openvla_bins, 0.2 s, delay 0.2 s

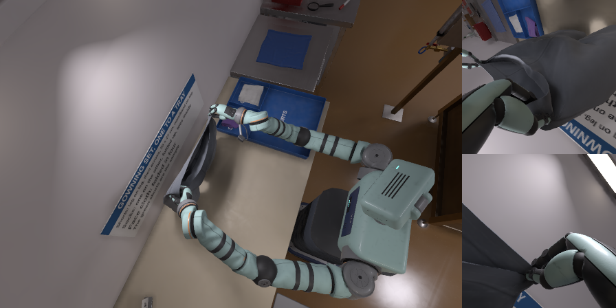R -81 -163 893, -68 -2 73, -63 -50 -59, 0, tips 16 34 105, 18 41 105, 4 36 104. L -214 147 793, -86 2 51, -35 70 -62, 0, tips 15 -37 103, 18 -48 106, 3 -42 104. Base. Camera 1213, -10 -38 -92

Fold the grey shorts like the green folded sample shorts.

143 137 137 127 130 127 0 128 128 128 128 128 128 128 128 128 142 136 137 117 134 136 0 128 128 128 128 128 128 128 128 128 128 128 128
